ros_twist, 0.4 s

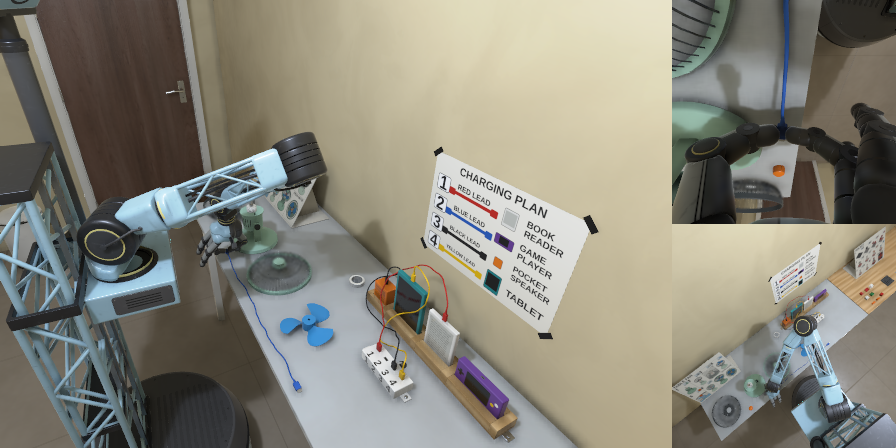R 359 320 38, -5 31 -95, -100 -4 4, 6, tips 0 -18 158, 30 96 176, 0 12 160, -30 96 176. Base. Camera 206 -1011 940, 36 78 -52, 91 -41 2

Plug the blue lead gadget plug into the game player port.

twist: {linear: {x: 0.000, y: 0.000, z: 0.014}, angular: {x: 0.00, y: 0.00, z: 0.00}}
gripper: {position: 0.000}
thumb: {thumb_x: 0.000, thumb_y: 0.003, thumb_z: -0.001}
index: {index_x: 0.000, index_y: 0.000, index_z: 0.000}
middle: {middle_x: 0.000, middle_y: -0.004, middle_z: -0.002}
ring: {ring_x: 0.000, ring_y: 0.000, ring_z: 0.000}
cmd_vel: {linear: {x: 0.000, y: 0.000}, angular: {z: 0.000}}
